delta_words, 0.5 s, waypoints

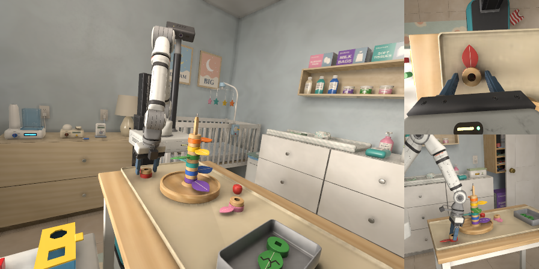R -202 287 727, -16 97 21, 79 0 61, 62. Base. Camera 320, 2 16 99, 99 -10 0

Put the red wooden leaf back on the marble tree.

R down 14 tipaway 0 close 40 B500500500
